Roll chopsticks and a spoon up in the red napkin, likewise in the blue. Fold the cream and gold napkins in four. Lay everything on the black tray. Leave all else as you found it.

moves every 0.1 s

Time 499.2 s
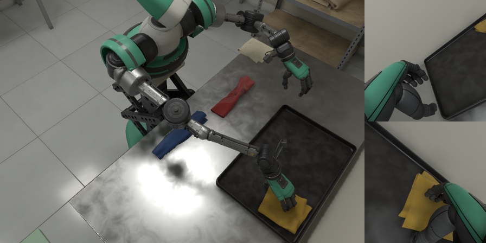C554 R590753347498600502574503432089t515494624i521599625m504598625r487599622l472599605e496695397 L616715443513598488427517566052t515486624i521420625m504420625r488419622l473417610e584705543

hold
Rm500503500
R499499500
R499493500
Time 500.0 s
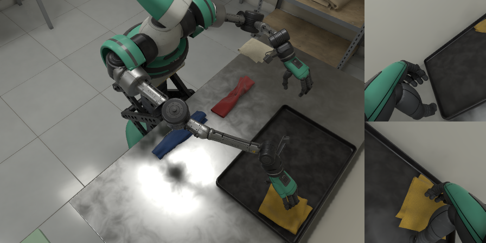C554 R590745347498600503574503432090t515494624i521598625m504600625r487599622l472599605e495693395 L616715443513598488427517567052t515486624i521420625m504420625r488419622l473417610e585705543

R488471507500500499500m500501500r500498500
R482468510499500499500t500507501i500498501m500499500l500500501e468494472
R478469513499500499500t500501500i500498500m500498500l500499501e466492474
R475471516499500499500t500502500m500499500r500499500
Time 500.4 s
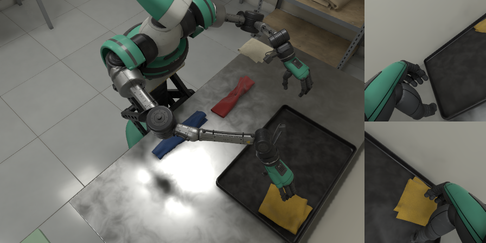C554 R585734350499600501574501432085t515498625i521597626m504599625r488597622l472599605e482690384 L616715443513598488427517567052t515486624i521420625m504420625r488419622l473417610e585705543

R473475517499500499500t500509501i500494500m500497500r500498500l501498501
R472478517499500499500t500501499i500499500m500497500l501500500
R469481517499500499500t500503500i500498500m500498500r500497500l500498501
R465482519499499499500t500495499i501501500m500499500r500499500l500499500
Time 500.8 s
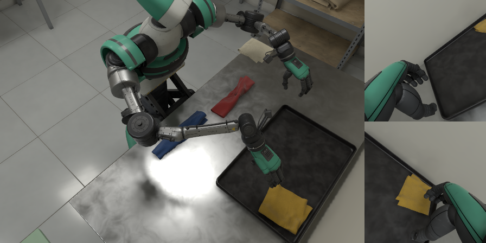C554 R572723358502600498573497432077t515502625i520593626m504595625r488595622l472597606e468689377 L616715443513598488427517567052t515486624i521420625m504420625r488419622l473417610e585705543

R461484521499499498500t499500500r500497500l500497501
R458486522499500498500t500508500i500496500m500497500r500498500e460496491
R455488523499500499500t500499500i500500499m500498500r500499500l499500500e458495493
R452489525498500499500t500499500i500501500m500499500r500498500e457496496
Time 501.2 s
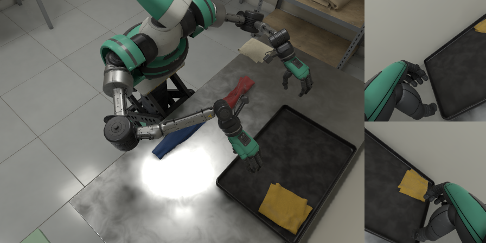C554 R554716367505600495573493432072t515505625i521591626m504593625r488593622l473591609e450688373 L616714443513598488427517567052t515486624i521420625m504420625r488419622l473417610e584705543

R462494520499500499500t500509500i500495501m500496500e465498498
R481497510t500499499i500498500m500498500l500502499
Rt500500499
Rt500495499
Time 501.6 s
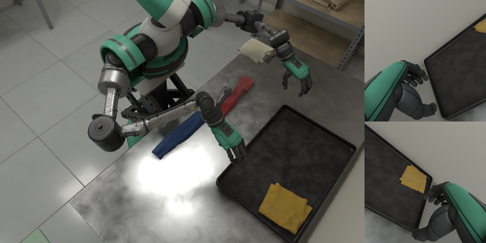C554 R544715373507600494573491433071t515505625i521590626m504591625r488591622l473589609e441688372 L616715443513598488427517567052t515486624i521420625m504420625r488419622l473417610e584705543

hold
R500499500
hold
R500499500
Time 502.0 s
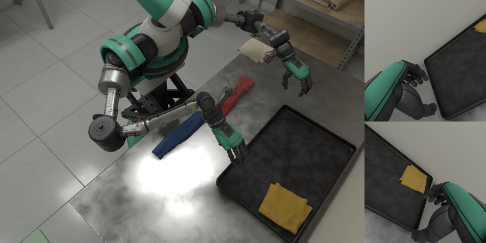C554 R544715372506600495573492433073t515503624i521590625m504591625r488591622l473589609e441687372 L616715443513598488427517567052t515486624i521420625m504420625r488419622l473417610e585705543

hold
hold
R500499501 B499501500
B495504500
B490508500
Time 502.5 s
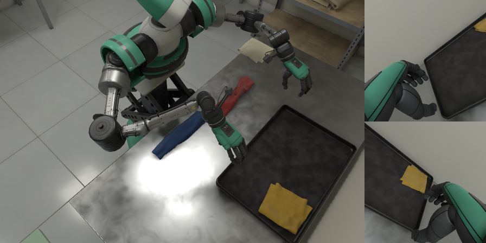C554 R544715374506600495573492433073t515503624i521590625m504591625r488591622l473589609e441687373 L616715444513599488427517567052t515486624i521420625m504420625r488419622l473417610e584705544

B485513500
B480518500
B476522500
B472525500
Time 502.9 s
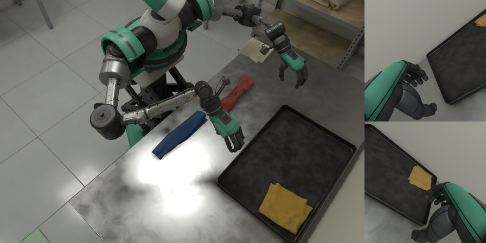C554 R543715386506600495573492433073t515503624i521590625m504591625r488591622l473589609e440687384 L615715456513598488427517567052t515486624i521420625m504420625r488419622l473417610e583705555

B468528500
B464531500
B461534500
B459536499
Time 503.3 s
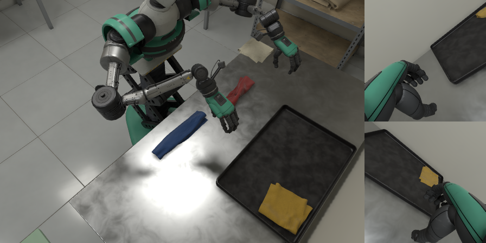C554 R540715407506600495573492433073t515503624i521590625m504591625r488591622l473589609e437687404 L612715477513598488427517567052t515486624i521420625m504420625r488419622l473417610e581705575

R500499501 B457537499
B456538500
B455539500
B455539500
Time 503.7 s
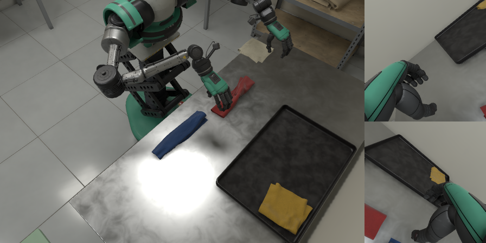C554 R537715432506600495573492432073t515503624i521590625m504591625r488591622l473589609e434687429 L609715502513598488428517567052t515486624i521420625m504420625r488419622l473417610e578705600

B456539500
B457538500
B459536500
B461534500
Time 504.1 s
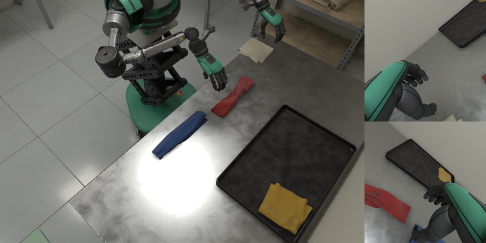C554 R534714457506600495573492432073t515503624i521590625m504591625r488591622l473589609e431687454 L606715527513598488427517567052t515486624i521420625m504420625r488419622l473417610e575705624

B464531500
B468528499
B472525500
B476522500
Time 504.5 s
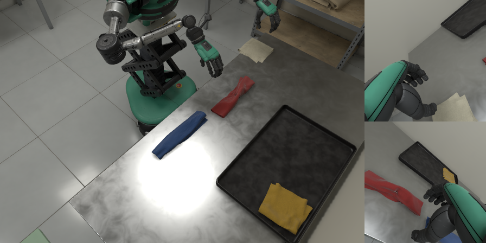C554 R532714475506600494573492432073t515503624i521590625m504591625r488591622l473589609e429687473 L604714545513598488428518567052t515486624i521420625m504420625r488419622l473417610e573705643

B480517500
B485513500
B490509500
B495504500
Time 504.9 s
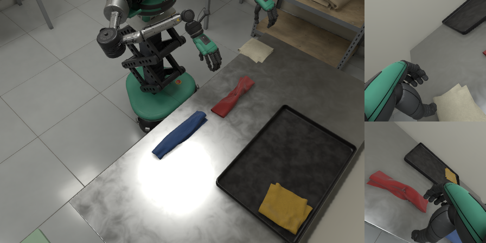C554 R531714483506600494573491432073t515503624i521590625m504591625r488591622l473589609e428687482 L603714553513598488428518567052t515486624i521420625m504420625r488419622l473417610e572705652

hold
hold
hold
hold
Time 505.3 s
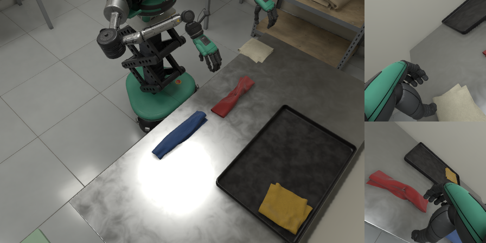C554 R531715482506600495573492432073t515503624i521590625m504591625r488591622l473589609e428687482 L603715552513598488428517567052t515486624i521420625m504420625r488419622l473417610e572705653

hold
hold
hold
L492510509495500495500t500501500i500499500m500499500r500499500l500499500
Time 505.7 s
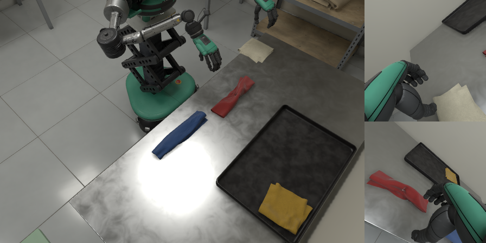C554 R531715482506600495573492432073t515503624i521590625m504591625r488591622l473589609e428687482 L603715552514598487428519566052t515486624i521420625m504420625r488419622l473417610e572705653

L484521518490499490500t500503500i500498500m500497500r500498500l500497500
L481525521489500488500t500506500i500495500m500494500r500495500
L482525519489500489500t500502500i500498500m500498500r500498500
L484526515490500490500t500506500i500494500m500495500r500494500l500495499
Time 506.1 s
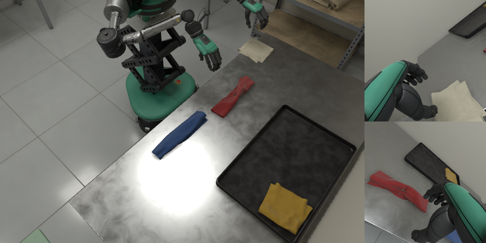C554 R531714483506600495573492432073t515503624i521590625m504591625r488591622l473589609e428687482 L596726561530591472433541561060t515491624i521416625m504416625r488415622l473414610e565703672

L486527512490500490500t500502500i500498500m500498500r500498500l500496500
L489528510490500490500t500507500i500494500m500494500r500493500l500496499
L491529509490500490500t500502500i500498500m500498500r500498500
L493529509490499489500t500507500i500493500m500493500r500494500l500494498e491506508
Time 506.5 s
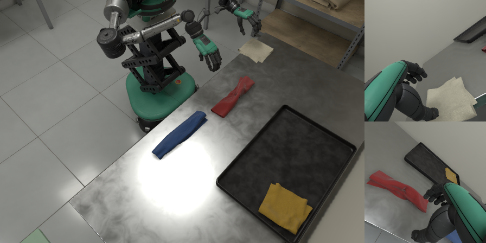C554 R531714482506600495573492432073t515503624i521590625m504591625r488591622l473589609e428687482 L592738564544580459441560554070t514496624i521411625m504411625r488410622l473412610e559701682

L494529508491499490500t501503500i500497500m500497500r500498500l499494498
L495528505492500492500t501507500i500494500m500493500r500493500l499493497
L497527502495500495500t500503500i500497500m500497500r500497500
L501525499497499497500t500502500r500497500l500496499
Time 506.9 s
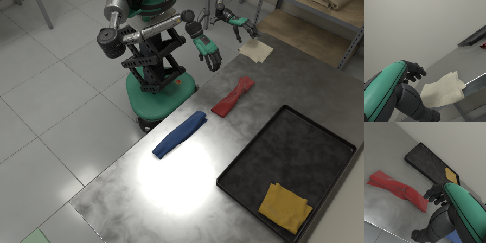C554 R531714482506600495573492432073t515503624i521590625m504591625r488591622l473589609e428687482 L590750566551571452448570548083t515502625i522404625m504404625r488404622l473407608e555707683

L505524496r500501500l500497499
L507520494t500495501i499503500m500502500
L507514494t500498500i499502500
L505507495t500497500m500501500r500503500l500502501
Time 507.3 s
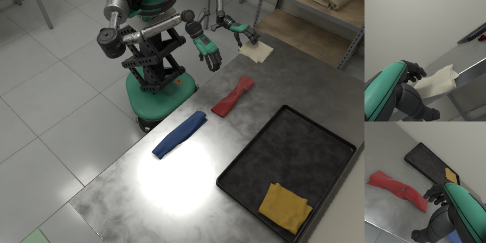C554 R531715482506600495573492432073t515503624i521590625m504591625r488591622l473589609e428687482 L592758564552571452448571548078t515499625i521406625m504406625r488405622l472404607e553716680

L504502496t500489501i500506501m500503500r500506500l500505502
L503500498t500498500i500505500m500505500r500504500l500504501
L503499498t500499499m500505500r500505500l500504501
L502499498i500502499m500505500r500504500l500503501
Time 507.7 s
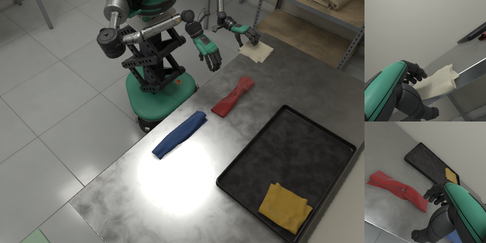C554 R531714482506600495573492432073t515503624i521590625m504591625r488591622l473589609e428687482 L594758562552571452448571548069t515495625i521412626m504411625r488411622l473410608e553717679

L502499498t500498500i500502500
Lt500495500i500503500
Lt500487500i500507500m500504500
Lt500497500i500503500r500503500l500503500
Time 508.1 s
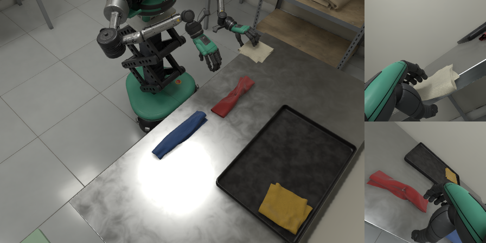C554 R531715482506600495573492432073t515503624i521590625m504591625r488591622l473589609e428687482 L594758562552571452448571548056t515487625i521417625m504415625r488413622l473411609e553718679

Lt500497500i500503500
L500500500i500502500m500502500
Lt500498500m500501500r500503500l500503500
Lt500490499i500505500m500503500r500503500
Lt500498500i500501500m500501500
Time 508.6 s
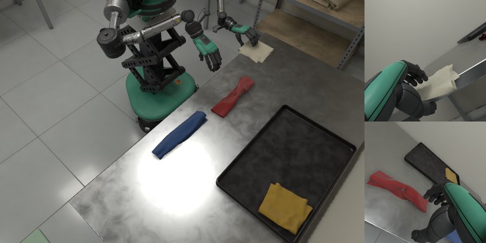C554 R531715482506600495573492432073t515503624i521590625m504591625r488591622l473589609e428687482 L594758562552571452448571548047t515482624i521421625m504418625r488418622l473417609e553718679

Li500502500m500502500r500502500l500502500
L499500501m500503500r500503500l500503500
L498500502t500498500i500503500l500502500
L498500502t500500499i501500500r500505500l500504500
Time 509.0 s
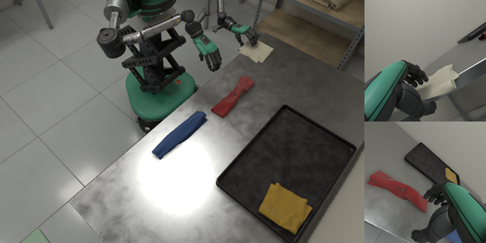C554 R531715482506600495573492432073t515503624i521590625m504591625r488591622l473589609e428687482 L594758562552571452448571548046t515483625i521423625m504421625r488421622l473420609e553717679

L498499502t500492499i500504500m500502500l500503500
Lt500499500i500502500m500502500r500502500l500501500
Lt500495500i500504500m500502500l500501500
L500500500t500502501i501500500m500502500
Lt500502500i500499500
Lt500501500i500501500m500503500r500502500l500501500
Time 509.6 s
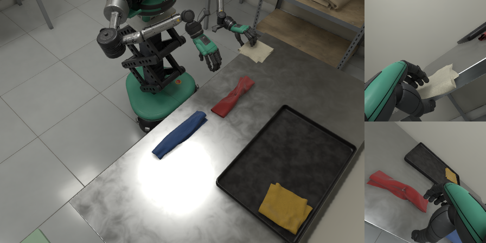C554 R531715482506600495573492432073t515503624i521590625m504591625r488591622l473589609e428687482 L593758563552571452448571548040t515480624i521425625m504424625r488424622l473423609e552717679

L500502500i500501500m500502500l500501500
L500504500t500498500i500503500m500502500r500503500l500502500
L499505500t500496500l500502500
L500504500t500490498i500505499m500502499r500502500l500503500
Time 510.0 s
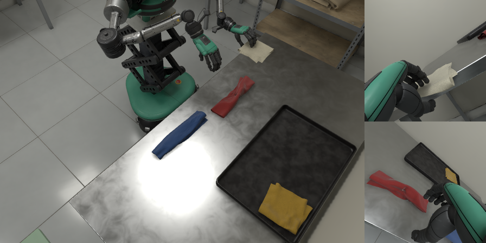C554 R531715482506600495573492432073t515503624i521590625m504591625r488591622l473589609e428687482 L593759563552571452448571548036t515479624i521428625m504427625r488427622l472425609e552718679

L500503500t500499500i500501500m500501500
L500503500t500493499i500505500m500503500r500506500l500506500
Lt500503501i500499500m500501500r500501500l500501500
Lt500503501i500499500m500501500l500499500
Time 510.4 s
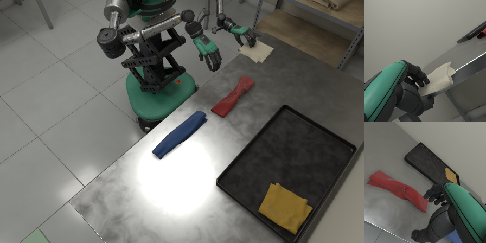C554 R531714482506600495573492432073t515503624i521590625m504591625r488591622l473589609e428687482 L593760563552570452448571547029t515473624i521430625m504429625r488431622l472429609e552719679

Lt500503501i500501500m500502500r500499500l500499500
Lt500497500i500503500m500502500r500505500l500505500
L499501501t500498500i500502500r500503500l500502500
L499501501t500496499i500502499r500504500l500504500
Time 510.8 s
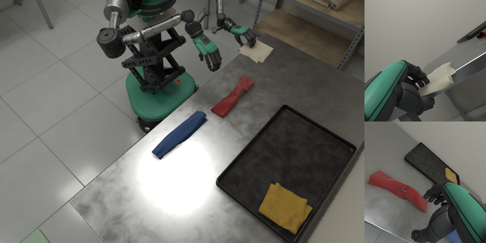C554 R531714482506600495573492432073t515503624i521590625m504591625r488591622l473589609e428687482 L593760563552570452448571548030t515474624i521429626m504429625r488432622l472431609e552718679

L499500501t501489498i500507499m500504499
L499499501t500499500i500505500m500505500r500502499l500501500
L499499501i500499500m500501500r500502499l500501500
Lt500494498i499504499m500503499r500503500l500502500
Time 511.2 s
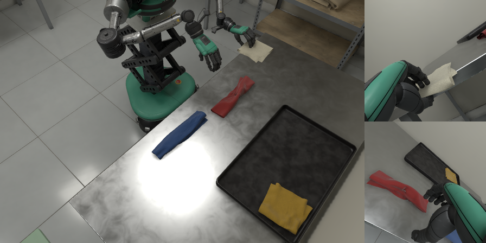C554 R531715482506600495573492432073t515503624i521590625m504591625r488591622l473589609e428687482 L593760563552570452448571548024t515470624i521432625m504431626r488434621l472432609e552718679

L500500501t501484495i499509497m500505498
Lt501482495i500510498m500506499
Lt499507503i500498501m500499501r500499500l501499500
Lt499506502i500500501m500500501r500502500l500502500
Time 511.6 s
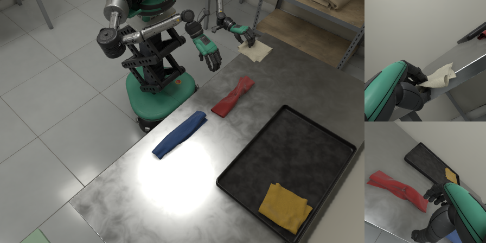C554 R531714482506600495573492432073t515503624i521590625m504591625r488591622l473589609e428687482 L593759563552570452448571548007t516458621i521436624m504434625r488436622l472434609e552718680

Lt500504502i500502500m500502500r500503500l500503500
Lt501497499
Lt500499500r500503499
Lt500501501i500502500l500501500
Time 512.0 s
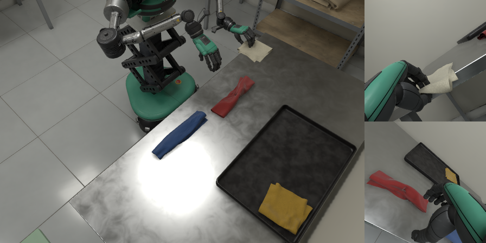C554 R531714482506600495573492432073t515503624i521590625m504591625r488591622l473589609e428687482 L593759563552570452448571548012t516462623i521436625m504434625r488437622l472437609e552718680

Lt500503501i500501500
Lr500503500l500501500
Ll500501500
Lt500501500
Lt500501500
Lm500501500
L499500501t500502501r500501499l500499500
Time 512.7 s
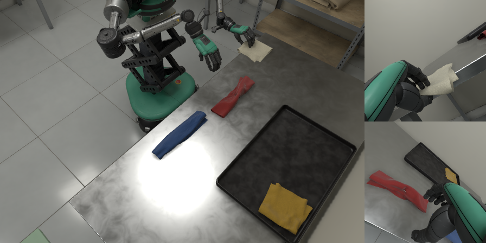C554 R531714482506600495573492432073t515503624i521590625m504591625r488591622l473589609e428687482 L593759563552570452448571548015t515466624i521436625m504435625r488438622l472439609e552718680

L499499501i500503500m500504500r500500499l500498500
L499498501t500495498i500503499m500502499r500502499l501500500
L499498501t501483494i500509497m500505498r500503500l500502500
L499498501t503474490i499513496m500507497
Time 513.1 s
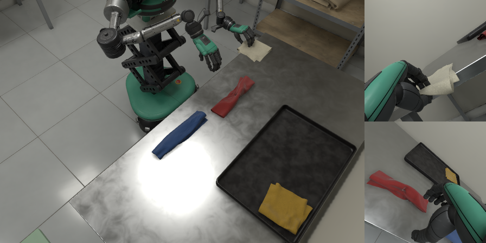C554 R531715482506600495573492432073t515503624i521590625m504591625r488591622l473589609e428687482 L592759564552571452448571548007t516460622i521440624m504437624r487440621l472438609e552717680

L499497501t503479491i499512496
hold
L500499500t502485493m500505499r500501500l501501500
L500499500i500513496r500502500e503496500
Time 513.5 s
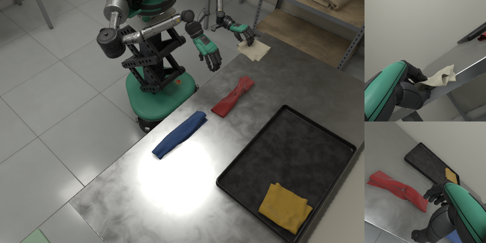C554 R531714482506600495573492432073t515503624i521590625m504591625r488591622l473589609e428687482 L592758564552571452448571548000t516454621i520440624m504439624r487441622l472440609e552716680

L499498500t502484493m500506498l500501500
Lt502484492i500514495r500502500l500502500
L500499501t502483492m500507498r500502500
hold
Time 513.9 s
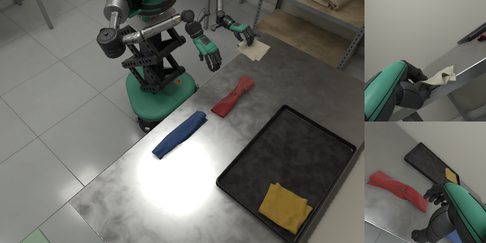C554 R531715482506600495573492432073t515503624i521590625m504591625r488591622l473589609e428687482 L592757564552571452448571548000t517454621i521440625m504440625r487443622l472442609e553715680

L500499500
Li499515495r500501500l500501500
hold
Lm501507497r500501500
Lt502482491r500502500
L500499500
L500495500
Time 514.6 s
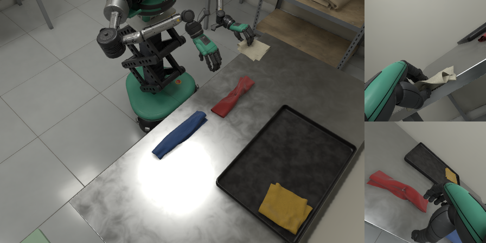C554 R531714482506600495573492432073t515503624i521590625m504591625r488591622l473589609e428687482 L592757564552571452448571548000t517454621i522440625m504441625r487445622l472443609e553715680

L500492500i498515494
L500490500l500501500
L499489500
L499489501
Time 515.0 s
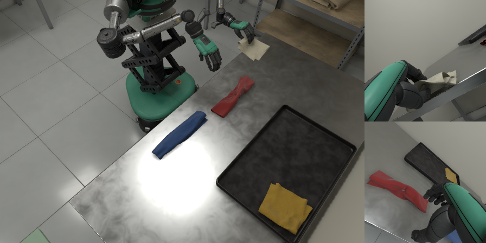C554 R531714482506600495573492432073t515503624i521590625m504591625r488591622l473589609e428687482 L592752564552571452448571548000t516454621i520440625m504441625r487446622l472444609e554713681

L500488500
L501488499501501501500
L502487499502501501500
L502487498502500502500
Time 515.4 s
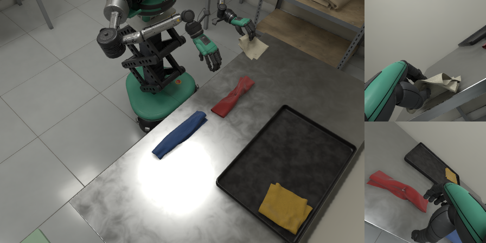C554 R531714482506600495573492432073t515503624i521590625m504591625r488591622l473589609e428687482 L593747564551572453447569549000t516454621i520440625m504441625r487446622l472444609e555709682

L502486497503500503500
L503486496504500504500
L504485496505500505500
L505484495505500505500
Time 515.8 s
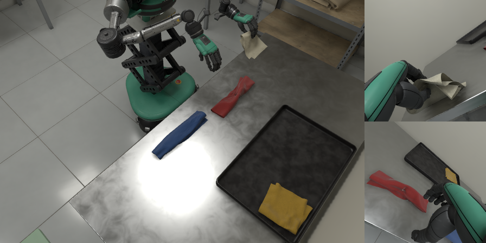C554 R531715482506600495573492432073t515503624i521590625m504591625r488591622l473589609e428687482 L594741562546578458442562553000t516454621i520440625m504441625r487446622l472444609e558706681

L505486496505501505500
L502493498
hold
hold
L500499500
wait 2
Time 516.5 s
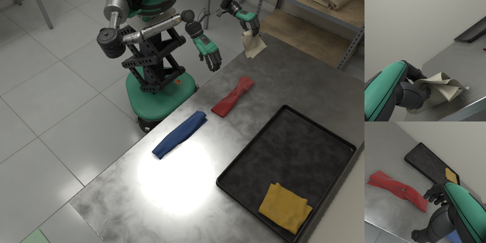C554 R531715482506600495573492432073t515503624i521590625m504591625r488591622l473589609e428687482 L595738561543581460441559555000t516454621i520440625m504441625r487446622l472444609e559705679

L502493498502499502500
L504486496504499504500
L504483494504499505500
L505483493504499505500
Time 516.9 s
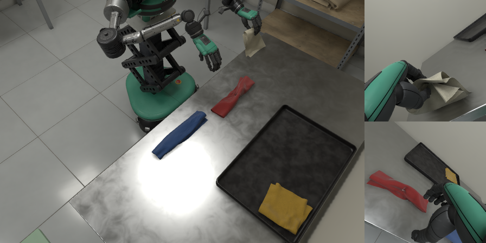C554 R531714482506600495573492432073t515503624i521590625m504591625r488591622l473589609e428687482 L596734560539585464437553557000t516454621i520440625m504441625r487446622l472444609e561705677

L505483493505498504500
L505483493505498504500
L505484492504498505500
L506484492503498505500
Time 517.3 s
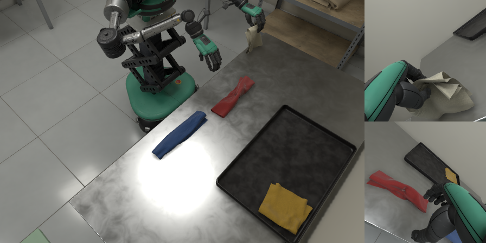C554 R531714482506600495573492432073t515503624i521590625m504591625r488591622l473589609e428687482 L598727557534589471432545558000t516454621i520440625m504441625r487446622l472444609e564707670

L505484491504498504500
L505484491504497504500
L505485490503497504500
L505485489503497504500
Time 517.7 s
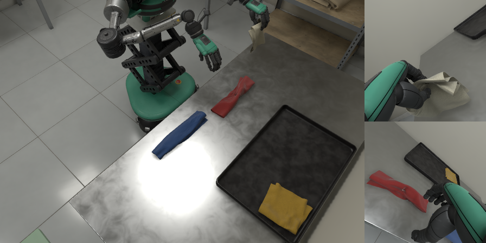C554 R531715482506600495573492432073t515503624i521590625m504591625r488591622l473589609e428687482 L601721553529593477427537557000t516454621i520440625m504441625r487446622l472444609e568709661

L504485488504496504500
L504485487504496504500
L504486486503495505500
L504486485503495505500
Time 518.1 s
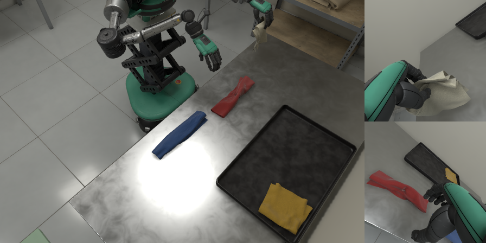C554 R531715482506600495573492432073t515503624i521590625m504591625r488591622l473589609e428687482 L602715548524596484421529554000t516454621i520440625m504441625r487446622l472444609e571710647

L504486485503495504500
L504487485502495503500
L502492491501497502500
hold
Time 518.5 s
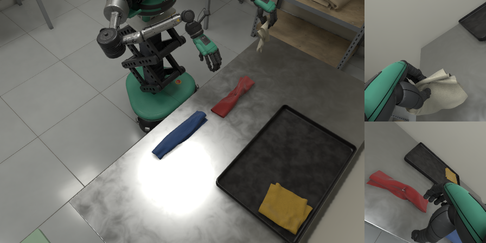C554 R531715482506600495573492432073t515503624i521590625m504591625r488591622l473589609e428687482 L604710542519597488416523550000t516454621i520440625m504441625r487446622l472444609e573708636

hold
hold
hold
hold
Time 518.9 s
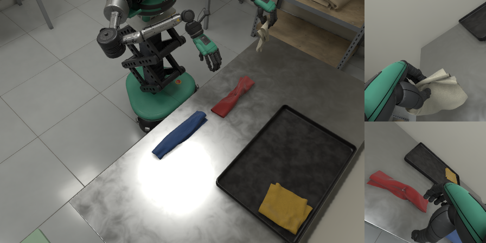C554 R531714482506600495573492432073t515503624i521590625m504591625r488591622l473589609e428687482 L604710542520597488416523550000t516454621i520440625m504441625r487446622l472444609e573708636

hold
L500499500
hold
hold
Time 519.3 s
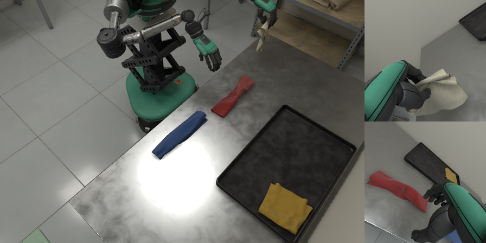C554 R531715482506600495573492432073t515503624i521590625m504591625r488591622l473589609e428687482 L604710542520597488416523550000t516454621i520440625m504441625r487446622l472444609e573708636

hold
hold
hold
hold
